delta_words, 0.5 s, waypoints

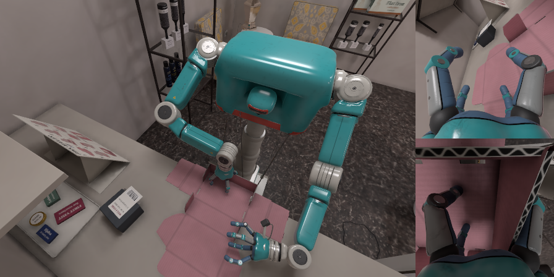R 80 833 403, -1 100 -4, 96 2 28, 96, tips 0 -55 123, 55 0 123, 0 55 123, -53 0 123. L 88 737 133, -96 15 25, 26 5 96, 95, tips 0 54 123, 54 0 123, 0 -54 123, -55 0 123. Base. Camera 1696, 1 79 62, 100 -1 0

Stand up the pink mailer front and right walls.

R left 2 down 15 away 1 tipaway 3 close 3t500503500i500500500m500500500r487500500 L right 10 down 7 away 36 tipnear 9 cw 3 tipleft 3 close 1t500500500i500500500m500500500r500500500
